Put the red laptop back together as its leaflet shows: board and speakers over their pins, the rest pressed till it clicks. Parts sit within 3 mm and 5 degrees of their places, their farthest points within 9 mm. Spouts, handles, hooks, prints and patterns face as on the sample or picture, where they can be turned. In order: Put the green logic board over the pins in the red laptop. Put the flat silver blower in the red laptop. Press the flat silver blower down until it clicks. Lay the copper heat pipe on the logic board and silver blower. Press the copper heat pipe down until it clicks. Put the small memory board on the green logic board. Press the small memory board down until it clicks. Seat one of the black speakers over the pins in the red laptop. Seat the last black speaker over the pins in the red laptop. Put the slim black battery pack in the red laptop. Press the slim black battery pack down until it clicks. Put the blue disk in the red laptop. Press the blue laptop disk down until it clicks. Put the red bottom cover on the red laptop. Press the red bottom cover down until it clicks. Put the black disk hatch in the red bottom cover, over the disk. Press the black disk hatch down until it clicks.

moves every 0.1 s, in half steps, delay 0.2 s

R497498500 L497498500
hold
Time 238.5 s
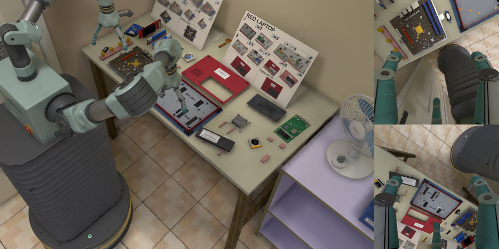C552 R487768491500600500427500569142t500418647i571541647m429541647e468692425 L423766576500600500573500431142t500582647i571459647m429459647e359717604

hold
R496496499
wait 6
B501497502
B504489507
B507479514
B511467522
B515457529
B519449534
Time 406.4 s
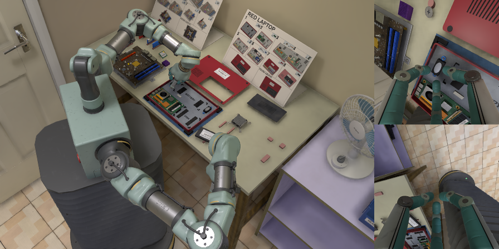C552 R532787408500600500400500501014t500485646i513507646m487507647e517737340 L489824568468591526594527520029t500522647i520489647m481489646e449751586

L494498504489498485500t500494500i495503500m504503500
L490498507482498477500t500494500i495503500m504503500
L489498509478496471500t500495500i495503500m504502500
L487496511474496468500m504502500
L489496511472494466500t500498499i498501499m501501499
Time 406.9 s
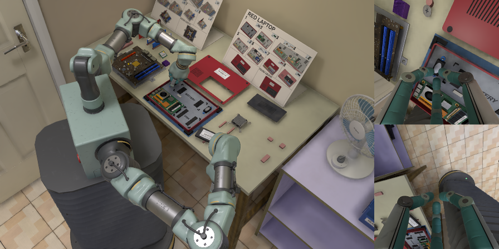C552 R532787408500600500400500501014t500485646i513507646m487507647e517737340 L489824569477595520596520519011t500512647i512493647m487492647e443752588

L489496511476496470500t500495497i494504496m505503497
L493496509480496475500t500499500i499500500m502501500
L494496504487498483500t500501501
hold
L498498500
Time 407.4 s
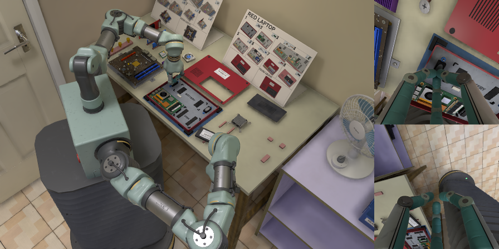C552 R532787408500600500400500501014t500485646i513507646m487507647e517737340 L488824570497600503598502520003t500509646i508495646m491495646e425756593

hold
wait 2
L498504500t500502500i502499500m499499500
L498510500
L498516498t500502500
L498516498
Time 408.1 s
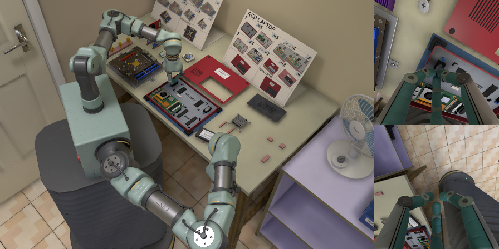C552 R532787408500600500400500501014t500485646i513507646m487507647e517737340 L488824571500600500598500521005t500510647i509494647m491495646e421757593

L498514498
L498516500m498500501
Lt500503501
L496512500t500504502
L496506500m496499502
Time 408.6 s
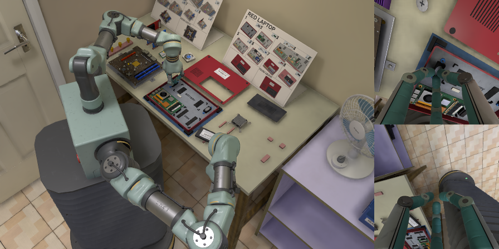C552 R532787407500600500400500501014t500485646i513507646m487507647e517737340 L488826570501600501598499521005t500509645i511494647m492494645e422758593

L496498500t500505503i500501500m496499503
L496492500m495499503
L496490500t500506503
L496490498m496498502
L498492498
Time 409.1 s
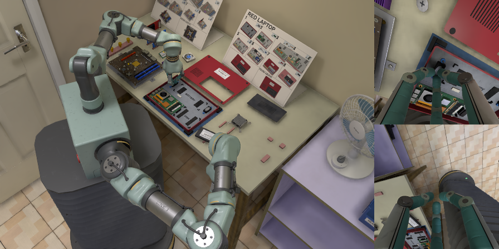C552 R532787408500600500400500501014t500485646i513507646m487507647e517737340 L488825571500600500598500521007t500511646i511494647m490495646e422758593

Lt500499499m501500499
Lt500497499m502500499
Lt500497499
Lm502500499
L498496500t500508500i507495500m494496500
L498492500t500516500i514491500m486492500
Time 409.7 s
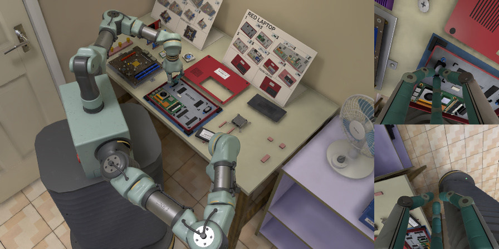C552 R532787408500600500400500501014t500485646i513507646m487507647e517737340 L488824570500600500598500521009t500512647i511494647m489493647e422757593

L501482492t500519500i521488500m480488500
L508470477t500523500i523486500m477487500
L523464452500492500500t500526500i524486500m477487500
L539468423500482500500t500520499
L551476398500472500500t500511499
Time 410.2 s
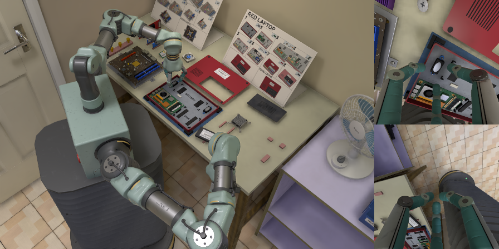C552 R532787408500600500400500501014t500485646i513507646m487507647e517737340 L488822569500600500598500521060t500538647i533481647m467481647e422757593

L560486382500466500500
L562492374500462500500
L563496371500460500500
L563498371500458498500
L565498371498458498500
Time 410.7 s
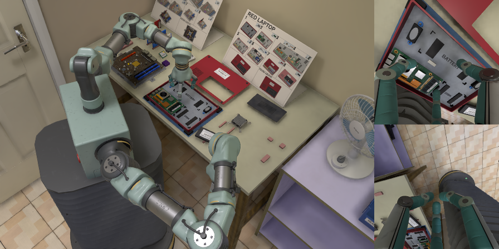C552 R532787408500600500400500501014t500485646i513507646m487507647e517737340 L500818547500600501591500541089t500553646i546473647m455474647e440757589

L565496371500458498500
L565496371498458500500
L564498371500458500500
L563498371500458500500
L562496374500460498500
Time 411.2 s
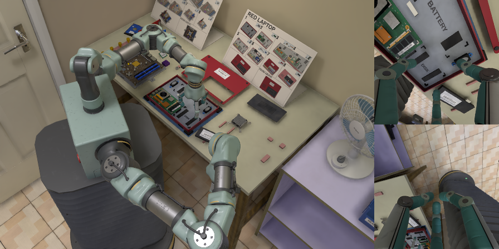C552 R532787408500600500400500501014t500485646i513507646m487507647e517737340 L514818521500600500575500566090t500553646i546473647m455474647e465762575

L560496380500460498500
L553496392500466498500
L544498411500474500500
L532498436
L517498461498492498500
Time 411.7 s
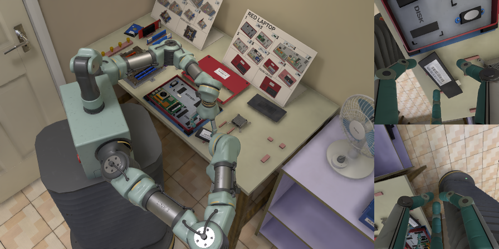C552 R532787407500600500400500501014t500485646i513507646m487507647e517737340 L527818495500600501554500584090t500553646i546473647m455474647e485765554

L507498482498498498500
hold
hold
hold
hold
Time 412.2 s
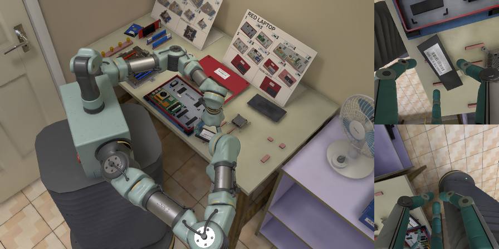C552 R532787408500600500400500501014t500485646i513507646m487507647e517737340 L530818488500600500550500587090t500553646i546473647m455474647e490765546

hold
L498500500
L498502500
L498512500
L498522502
L498534502
L498542502
L498542500
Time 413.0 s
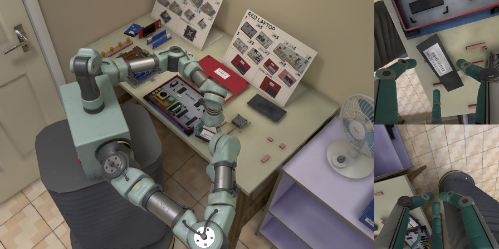C552 R532787408500600500400500501014t500485646i513507646m487507647e517737340 L531820488500600500550500587090t500553646i546473647m455474647e490767546

L496538500
L498524500
L498514500
L498504502
hold
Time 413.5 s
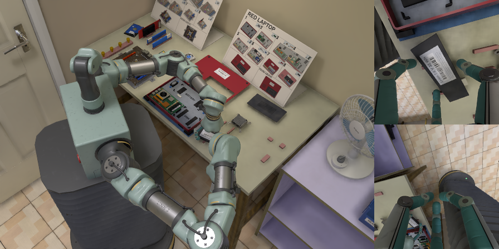C552 R532787408500600500400500501014t500485646i513507646m487507647e517737340 L531828488500600500550500587090t500553646i546473647m455474647e489772545

hold
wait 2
Lt500491500i493504500m507504500
L496498502500498500500t500488500i490506500m510506500
Lt500488500i490506500m510506500
Lt500499500i498502500m502501500
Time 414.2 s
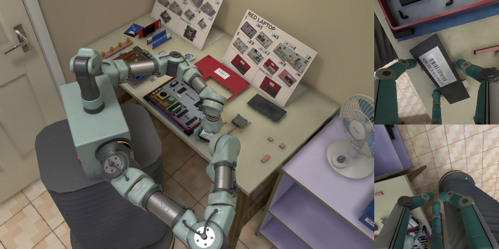C552 R532787408500600500400500501014t500485646i513507646m487507647e517737340 L531829488500600500550500587087t500551647i545474647m456474647e489773545

Lt500491498i490507497m511507497
Lt500481495i478514493m522515492
Lt500473492i471518489m529519488
Li477517492m523518491
Lt500469491i482518493m520521491
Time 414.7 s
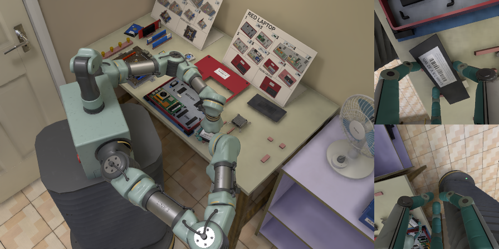C552 R532787408500600500400500501014t500485646i513507646m487507647e517737340 L530829489500600500549500587068t500545646i534478646m467478646e489773545

Lt500471492i488519494m515522492
Lt500472492i490519494m513522493
Lt500473493i492519495m511522494
Lt500473493i493519495m510522494
Lt500473493i494518496m509522494
L498494500t500473493i494518496m508522494
L498488500i495518496
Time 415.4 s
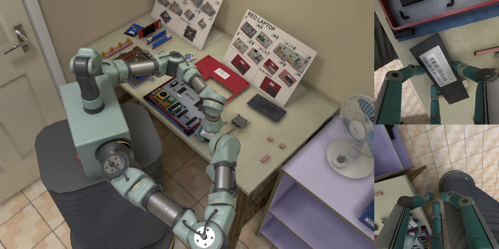C552 R532787408500600500400500501014t500485646i513507646m487507647e517737340 L530829489500600500549500587058t500546647i526481645m473479645e489773545

L495474508500504500500
L492454523500508498500i496518496m507522494
L488448535500522498500t500471492m507523493
L487456541500542498500
L485472543500558500500t500470491i496519495m508523493
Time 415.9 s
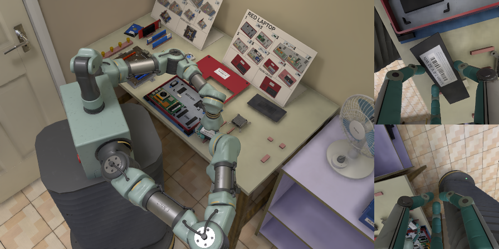C552 R532787407500600500400500501014t500485646i513507646m487507647e517737340 L530825490500600500551500586059t500547647i526481645m473481645e489770546

L485482543500568500500
L487488541500570500500t500468491i496520495m508523493
L487490541500570500500i496521495e482482529
L487492541500570500500
L487494541500570500500m508523493
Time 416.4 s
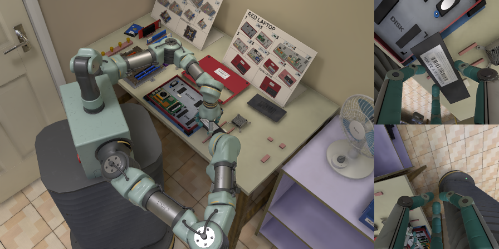C552 R532787408500600500400500501014t500485646i513507646m487507647e517737340 L528820499500600500582500557059t500548647i526483645m473482645e485763554

L487494541500570498500
L487494539500570498500
L485496541500570500500
L487496541500570500500
L487496541500570500500
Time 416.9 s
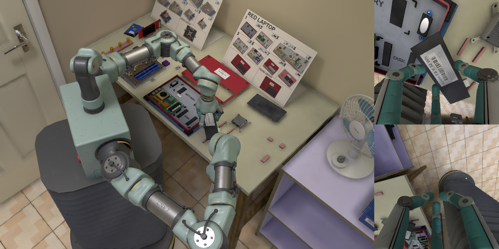C552 R532787408500600500400500501014t500485646i513507646m487507647e517737340 L525820507501600500599499510059t500548647i527483645m473482645e481759561

L487496541500570498500
L487496541500570498500
L485498541500570500500
L487496541500570500500
L487496541500570500500
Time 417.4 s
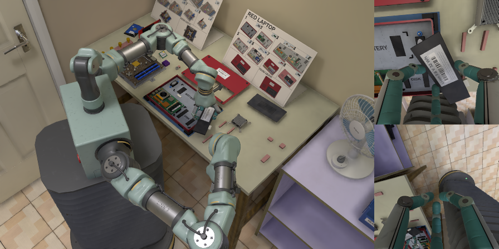C552 R532787408500600500400500501014t500485646i513507646m487507647e517737340 L523820516501600500592499461059t500548647i527483645m473482645e476754567

L487496541498570500500
L487496541498570500500
L487496541498570500500
L487498541500570500500
L487496541500570500500
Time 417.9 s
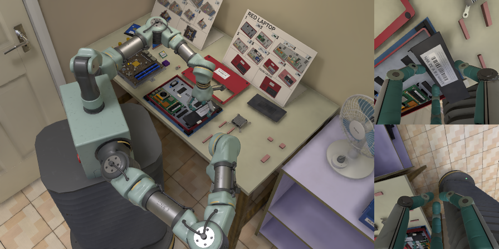C552 R532787408500600500400500501014t500485646i513507646m487507647e517737340 L521819524500600499561499421059t500548647i527483645m473482645e470750572

L487496541500570500500
L487496541500570500500
L487496539500570500500
L487498539500570500500i497520495
L487498539500570500500
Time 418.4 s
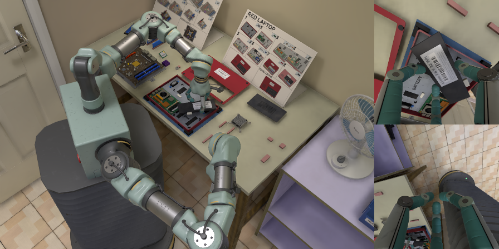C552 R532787408500600500400500501014t500485646i513507646m487507647e517737340 L519819532499600499516499401059t500548647i527483645m473482645e465747576

L487498541498570500500
L487500541498570500500
L487500541500570500500
L487500541500570500500
L487502541500564500500
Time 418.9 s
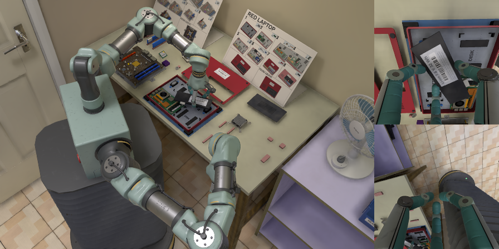C552 R532787408500600500400500501014t500485646i513507646m487507647e517737340 L516820541499600499466498406059t500548647i527483645m473482645e460744579

L485506543500556502500
L487510539500542500500
L490512529
L493510517500510500500
hold
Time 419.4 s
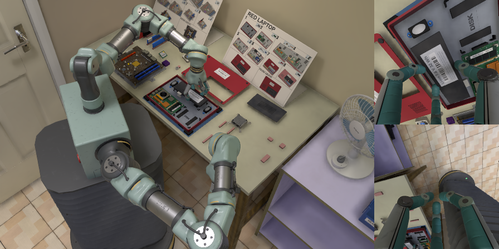C552 R532787408500600500400500501014t500485646i513507646m487507647e517737340 L514822549498600499431498428059t500548647i527483645m473482645e456742581

hold
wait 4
L500498500
L500500500
L502508500
L502514500
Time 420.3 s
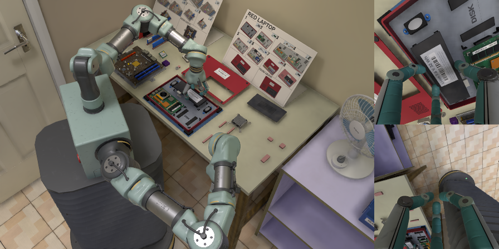C552 R532787408500600500400500501014t500485646i513507646m487507647e517737340 L514823551498600500430498429059t500548647i527483645m473482645e455743582

L500518502
L498520500
L498514500
L498508500t500467490i498519496
L498502500
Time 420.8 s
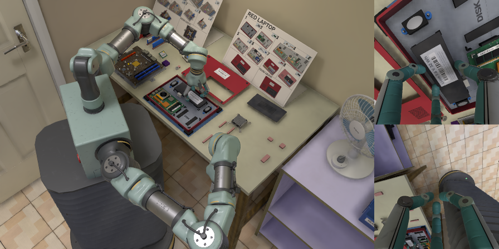C552 R532787408500600500400500501014t500485646i513507646m487507647e517737340 L514827551498600500430498429059t500548647i527483645m473482645e455745582

hold
hold
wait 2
Lt500483497i497508499m506510498
Lt500499500i499500500m501500500
L496498498t500501500i501499500m499499500
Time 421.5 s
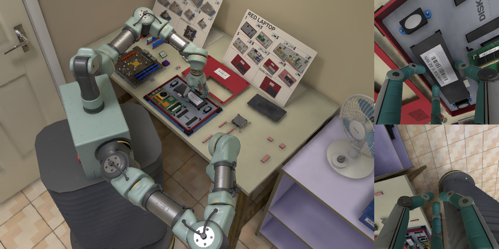C552 R532787408500600500400500501014t500485646i513507646m487507647e517737340 L514828551498600499430498429059t500548646i527483645m473482645e456746582

L496498498500502500500t500503500i503499500m497500500
L496498496t500503500i504499500m496500500
L494498496t500505500i511496500m489496500
L494498494500502500500t500503500i516494501m485495501
L494498496t500499500i517494501m484495501
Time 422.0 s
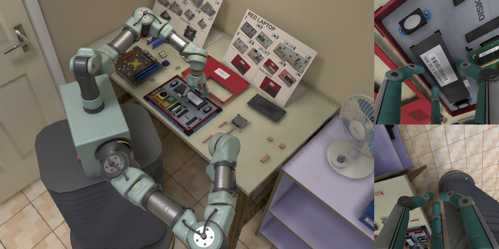C552 R532787408500600500400500501014t500485646i513507646m487507647e517737340 L514828551498600499429498430066t500552646i529480645m471479646e456746582

L496498496500502500500t500496500i514495500m491498500
L496498498500502500500t500495500i510496500m498500500
L498494500i506497500m502501500
L498490500i502498500
L498480500i500499500m502501500
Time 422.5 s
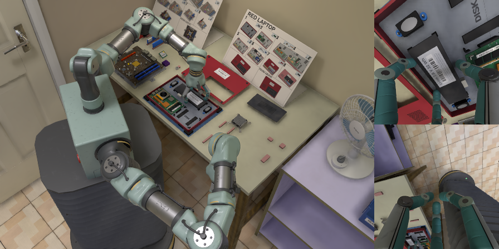C552 R532787408500600500400500501014t500485646i513507646m487507647e517737340 L513828550498600499428498431088t500550646i548474646m455474646e456746582

L498474500i498499500
L498474500i496501500
L498480500i494502500
hold
hold
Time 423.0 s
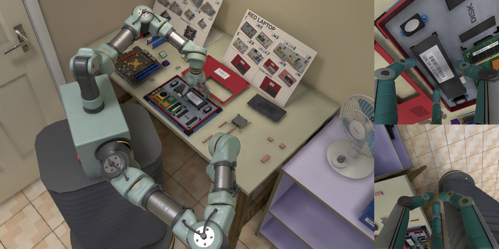C552 R532787408500600500400500501014t500485646i513507646m487507647e517737340 L513824550498600499428498431086t500549646i547474646m457475646e455744582

L498496500
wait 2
Lt500492500i493504500m507504500
L496498500t500488500i490506500m510506500
L492498501t500488500i490506500m510506500
L488498501502500498500t500488500i490506500m510506500
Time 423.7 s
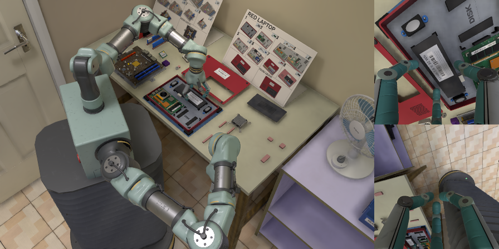C552 R532787408500600500400500501014t500485646i513507646m487507647e517737340 L513823550498600499428498431075t500545647i540477646m460477646e455743582

L482498501t500488500i490506500m510506500
L480498501502500496500t500495500i491505500m509505500
L480496503t500496500i496502500m504502500
L482496503t500499500i499500500m501500500
L486496503500500498500t500495498i496502498m504503498
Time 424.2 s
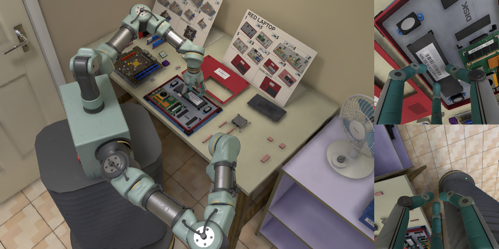C552 R532787408500600500400500501014t500485646i513507646m487507647e517737340 L511823550499600500428499431042t500529647i526485646m475486647e453743583

Lt500499500i498501500m501501500
Lt500497499i496503499m504503499
Lt500494499i493505498m508504498
Lt500501501i501500501m499499501
hold
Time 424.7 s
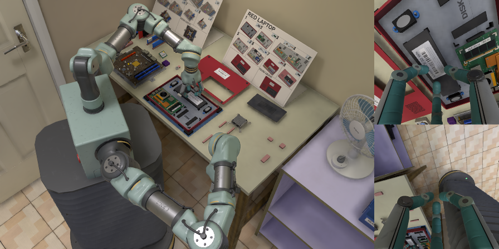C552 R532787408500600500400500501014t500485646i513507646m487507647e517737340 L509823551500600500428500431034t500525646i522487646m478488646e450743584

hold
L498506500t500504500i503498500m496498500
L498512500i502498500
L498520500m498499500
L498522500
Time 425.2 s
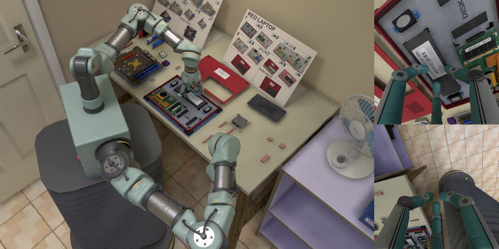C552 R532787408500600500400500501014t500485646i513507646m487507647e517737340 L509824551500600500428500431039t500528647i524487646m476486646e450743584

L496524498
L496530498i501499501
L496530500i502499501
L494530500i501499501m500499501
L494530500t500496499i497502500m504501500
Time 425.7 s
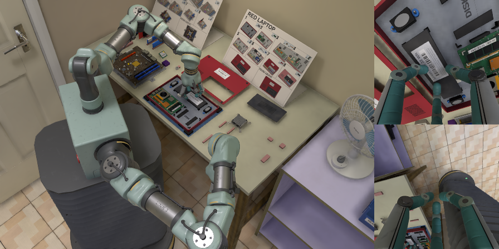C552 R531787407501600500400501501014t500485646i513507646m487507647e517737340 L509825551501600501428502431041t500529646i524486645m474486645e451745584

L494528500t500493498i493504498m509504498
L494520500t500489497i488507496m513506496
L494508500i488507496m514506496
L496496502m509505498
L498482506t500497500i501500501m500500501
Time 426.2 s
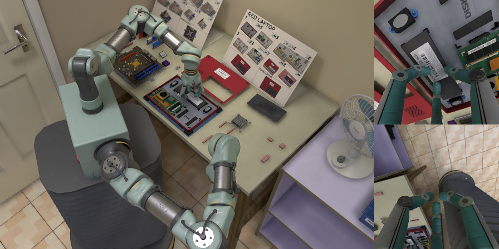C552 R532787407500600500400500501014t500485646i513507646m487507647e517737340 L509826550500600500428500431027t500525644i516490643m482489643e451745584

L498482504t500508503i513493505m489494505
L498484502t500508502
Lt500506502
hold
Lt500499500
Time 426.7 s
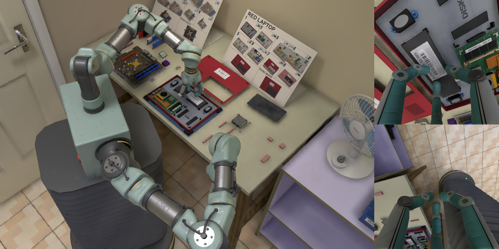C552 R532787408500600500400500501014t500485646i513507646m487507647e517737340 L509824551500600500428500431039t500530647i523487646m477487646e451744584

hold
L498496500t500508500i508495501m492495501
L498490500t500517500i515491501m485491501
L498476500t500516500i515491500m485491500
L498458500
L498444500
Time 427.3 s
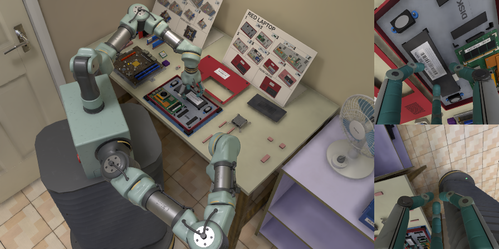C552 R532787408500600500400500501014t500485646i513507646m487507647e517737340 L509823551500600500428500431064t500541647i534480647m466480647e450744584

L498436498
L498442498t500501500
L498458498
L498476500
L498488500
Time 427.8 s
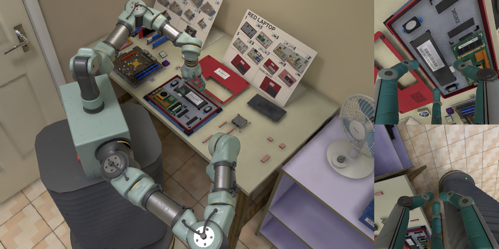C552 R532787408500600500400500501014t500485646i513507646m487507647e517737340 L509813550500600500428500431079t500547647i541476646m459476647e449738584

hold
hold
hold
B502504500
B509514499
B518528498
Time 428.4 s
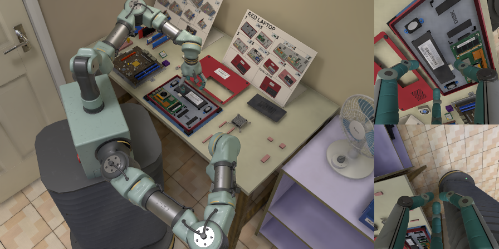C552 R532787408500600500400500501014t500485646i513507646m487507647e517737340 L509811550500600500428500431079t500547647i541476646m459476647e449736584

B525538498
B527541498
B524536498
B515523499
hold
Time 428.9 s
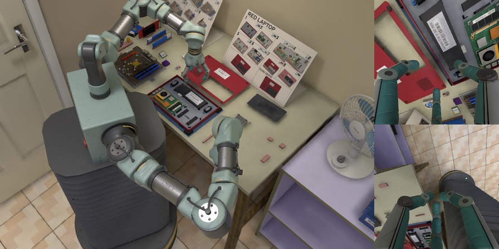C552 R535787427500600499400500502014t500485646i513507646m487507647e520737356 L513812569500600500428500431079t500547647i541476646m459476647e452737600

hold
hold
hold
hold
hold
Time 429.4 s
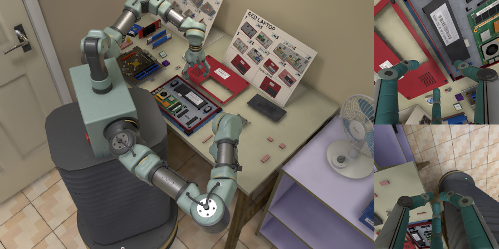C552 R535787427501600501400501502014t500485646i513507646m487507647e520738360 L513810570501600501427501431079t500547647i541476646m459476647e454736606

hold
hold
hold
hold
hold
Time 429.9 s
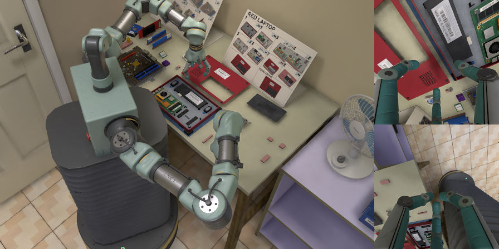C552 R536787430500600500400500502014t500485646i513507646m487507647e521737362 L514811573500600500428500431079t500547647i541476646m459476647e454737606

hold
L498492500
L496478502
L491450509
L480426522500496500500
